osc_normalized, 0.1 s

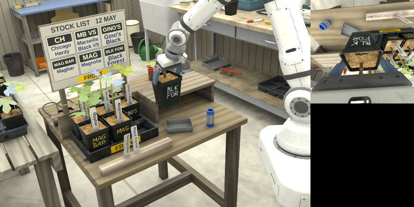R 489 -330 284, 26 -37 -89, 81 59 -1, 99. Base. Camera 447 947 822, 7 -89 -45, -100 -4 -7

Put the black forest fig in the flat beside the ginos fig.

[0.098, -0.030, -0.031, 0.014, -0.012, 0.000, -0.71, 0.003, 0.000, 0.000]
